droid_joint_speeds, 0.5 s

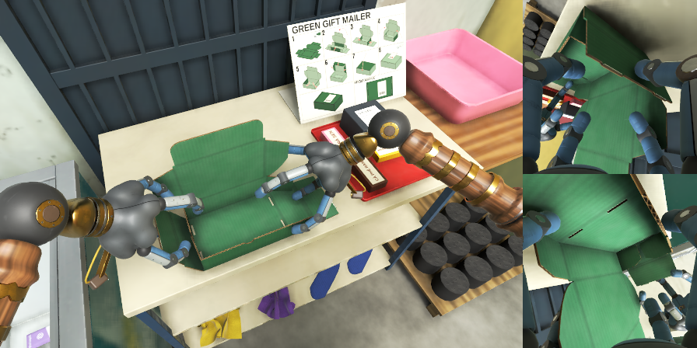R joints 63 36 -79 100 73 -68 -68, 705 -117 904, 28 72 -63, -10 68 73, 160, tips 0 -90 179, 91 0 179, 0 91 179, -90 0 178. L joints 53 59 -82 97 79 -71 -65, 733 136 964, 16 -56 -82, 26 82 -51, 90, tips 0 55 179, 54 0 179, 0 -54 179, -54 0 179. Torso joints 394. Base. Camera 362 152 1530, 53 -32 -78, -53 -85 0

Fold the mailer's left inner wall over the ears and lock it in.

[0.00, 0.00, 0.00, 0.00, 0.00, 0.00, 0.00, 0.07, 0.000, 0.000, 0.000, -0.002, 0.001, 0.001, 0.000, 0.000, 0.000, 0.000, 0.000, 0.000, -0.15, 0.00, 0.03, 0.09, -0.10, 0.00, 0.24, 0.54, 0.000, 0.000, 0.000, 0.000, 0.000, 0.000, 0.000, 0.000, 0.000, 0.000, 0.000, 0.000, 0.000, 0.000, 0.000, 0.000]
